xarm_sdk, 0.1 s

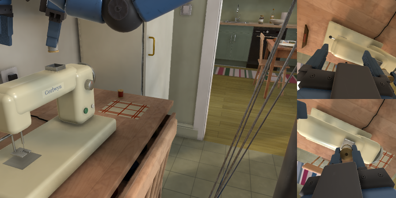R 679 177 355, 21 15 -97, 55 -84 -1, 30. L 718 345 370, 17 3 -98, 20 -98 0, 94. Camera 165 770 470, 30 -88 -37, -94 -33 3
right.set_servo_cartesian([678.7, 177.5, 355.0, -179.6, -15.1, 33.1])
right.set_gripper_position(274)
left.set_servo_cartesian([718.3, 345.0, 370.1, 179.9, -10.2, 11.4])
left.set_gripper_position(850)

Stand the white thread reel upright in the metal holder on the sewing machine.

right.set_servo_cartesian([678.4, 176.8, 336.2, -179.6, -15.1, 33.2])
right.set_gripper_position(0)
left.set_servo_cartesian([718.3, 345.1, 370.1, 179.9, -10.2, 11.4])
